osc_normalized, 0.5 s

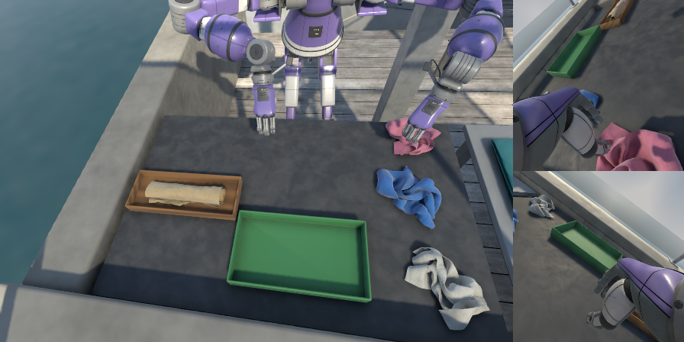R 530 -162 973, 0 4 -100, 100 1 0, 35, tips 15 22 125, 21 72 125, 4 72 125, -13 73 122. L 506 301 907, -14 12 -98, -73 66 18, 31, tips 15 -24 124, 21 -70 126, 4 -70 125, -13 -70 122. Base. Camera 1119 -98 1647, -52 -13 -85, -7 99 -11

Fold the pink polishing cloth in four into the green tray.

[0.000, 0.000, 0.000, 0.000, 0.000, 0.000, 0.26, 0.000, 0.000, 0.000, 0.000, 0.000, 0.000, 0.000, 0.000, 0.000, 0.000, 0.000, 0.000, -0.007, 0.011, -0.387, 0.074, 0.060, -0.320, 0.35, 0.000, 0.000, 0.000, 0.000, 0.000, 0.000, 0.000, 0.000, 0.000, 0.000, 0.000, 0.000, 0.000, 0.000, 0.000]
